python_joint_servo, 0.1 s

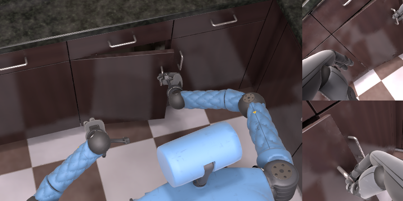R joints 100 16 -112 69 -158 57 3, 834 -105 534, 68 48 -56, 42 -88 -23, 0, tips 17 41 123, 24 52 125, 6 63 124, -14 59 120. L joints 63 45 -35 139 39 -106 56, 555 219 674, 0 0 -100, -100 0 0, 96, tips 17 13 122, 29 -106 123, 6 -107 125, -18 -107 121. Torso joints 51. Camera -203 326 2255, 47 -18 -86, -28 -96 5
right.servo_j([1.753, 0.272, -1.953, 1.206, -2.763, 0.988, 0.047])
right.gripper.move(0.000)
right.move_thumb(0.017, 0.041, 0.123)
right.move_index(0.024, 0.052, 0.125)
right.move_middle(0.006, 0.063, 0.124)
right.move_ring(-0.014, 0.059, 0.120)
left.servo_j([1.094, 0.794, -0.603, 2.426, 0.673, -1.851, 0.982])
left.gripper.move(0.096)
left.move_thumb(0.017, 0.013, 0.122)
left.move_index(0.029, -0.106, 0.123)
left.move_middle(0.006, -0.107, 0.125)
left.move_ring(-0.018, -0.107, 0.121)
torso.move(0.051)

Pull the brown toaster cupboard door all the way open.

right.servo_j([1.755, 0.264, -1.952, 1.352, -2.747, 1.192, 0.136])
right.move_thumb(0.023, 0.077, 0.101)
right.move_index(0.022, 0.030, 0.114)
right.move_middle(0.006, 0.052, 0.120)
right.move_ring(-0.014, 0.055, 0.119)
left.servo_j([1.094, 0.793, -0.603, 2.425, 0.672, -1.850, 0.982])
